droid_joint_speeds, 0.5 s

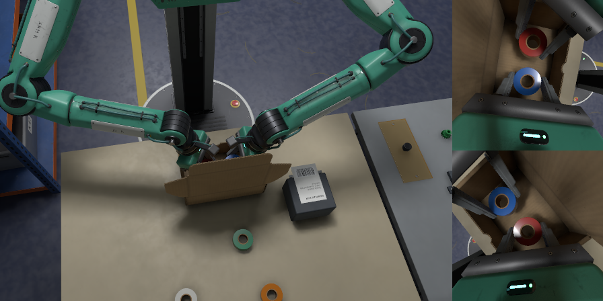R joints 46 35 -82 108 45 -60 14, 486 -40 838, 20 37 -91, 87 -50 -1, 55. L joints 71 33 -110 104 72 -42 -15, 485 40 842, 1 -42 -91, -100 0 -1, 57. Torso joints 748. Base. Camera 933 -131 1860, -43 14 -89, 19 98 6

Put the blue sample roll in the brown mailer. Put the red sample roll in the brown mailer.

[-0.08, -0.04, -0.03, -0.14, -0.07, 0.11, -0.03, 0.34, -0.11, -0.05, -0.02, -0.15, -0.02, 0.08, -0.08, 0.35, 0.001, 0.000, 0.000, 0.000]
